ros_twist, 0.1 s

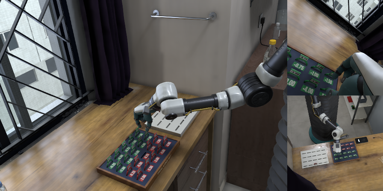R 530 -427 848, 5 -5 -100, 68 -73 7, 12, tips 15 28 124, 15 66 126, 6 43 74, -10 40 66, -21 39 59. Base. Camera 620 498 1531, -10 -86 -50, -98 16 -9

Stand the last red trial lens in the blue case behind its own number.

twist: {linear: {x: -0.106, y: -0.196, z: -0.003}, angular: {x: 0.00, y: 0.00, z: 0.00}}
gripper: {position: 0.012}
thumb: {thumb_x: 0.000, thumb_y: 0.000, thumb_z: 0.000}
index: {index_x: 0.000, index_y: 0.000, index_z: 0.000}
middle: {middle_x: 0.000, middle_y: 0.000, middle_z: 0.000}
ring: {ring_x: 0.000, ring_y: 0.000, ring_z: 0.000}
little: {little_x: 0.000, little_y: 0.000, little_z: 0.000}
cmd_vel: {linear: {x: 0.000, y: 0.000}, angular: {z: 0.00}}
